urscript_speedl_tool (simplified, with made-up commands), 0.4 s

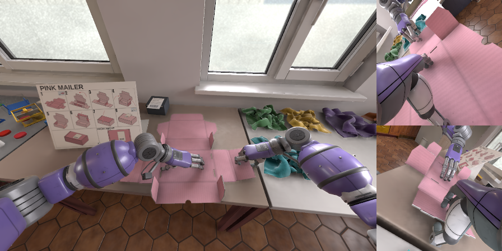R 242 503 283, -21 98 1, -98 -21 5, 22, tips 17 22 106, 17 73 107, 6 43 74, -10 40 66. L -24 510 270, 1 98 18, -100 2 -5, 96, tips 15 37 105, 21 -129 107, 4 -131 108, -12 -131 104. Base. Head 0 43. Camera 1306, 0 68 73, 100 0 0

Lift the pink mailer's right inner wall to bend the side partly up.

right: speedl(in_tool([0.002, 0.109, -0.077, 0.05, 0.02, 0.00]), a=5)
right: rq_move(198)
right: set_thumb([0.000, 0.000, 0.000])
right: set_index([0.000, 0.000, 0.000])
right: set_middle([0.000, 0.000, 0.000])
right: set_ring([0.000, 0.000, 0.000])
left: speedl(in_tool([0.000, 0.000, 0.000, 0.00, 0.00, 0.00]), a=5)
left: rq_move(0)
left: set_thumb([0.000, 0.000, 0.000])
left: set_index([0.000, -0.001, -0.001])
left: set_middle([0.000, 0.000, 0.000])
left: set_ring([0.000, 0.000, 0.000])
set_base([0.000, 0.000, 0.000])
set_head([0.00, 0.00])
